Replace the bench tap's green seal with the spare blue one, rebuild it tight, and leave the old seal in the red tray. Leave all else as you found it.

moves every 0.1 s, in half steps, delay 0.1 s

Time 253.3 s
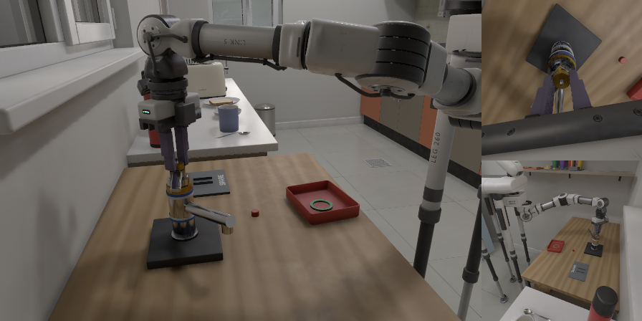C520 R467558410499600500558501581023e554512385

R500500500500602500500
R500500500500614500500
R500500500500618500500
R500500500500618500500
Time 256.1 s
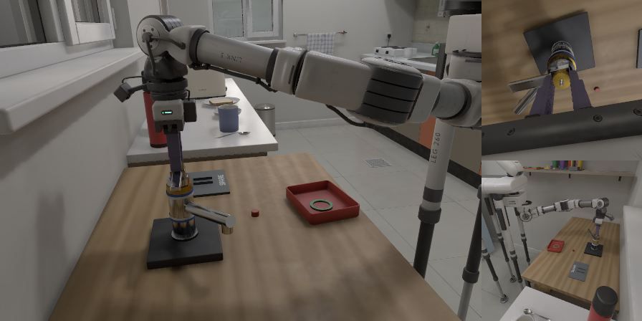C520 R467558410499600500502500600023e551523384

hold
R500500500500502500500
hold
hold
R500500500500500500511
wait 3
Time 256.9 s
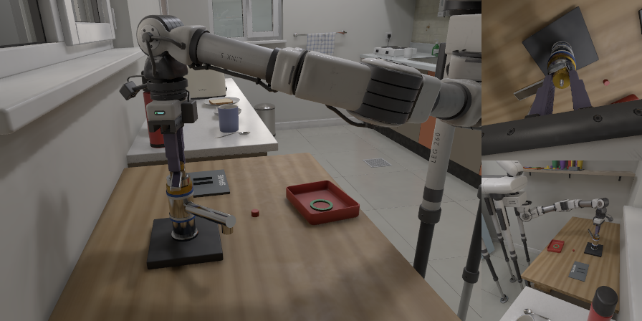C520 R467558410499600500514500599023e551524384

hold
hold
R500500500500476500500
R500500500500436500500
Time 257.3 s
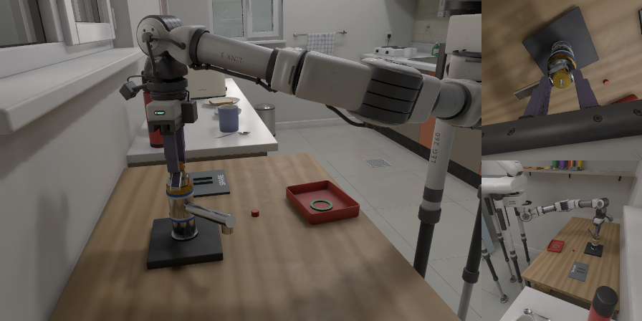C520 R467558410499600500514500599034e551524384

R500500500500404500500
R500500500500392500500
R500500500500390500500
R500498500500390500500
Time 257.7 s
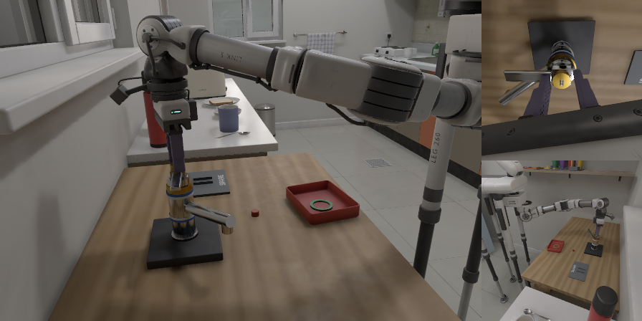C520 R467558410500600500458500591034e551523384

R500498500500390500500
R500500500500390500500
R500502500500390500500
R500500500500390500500
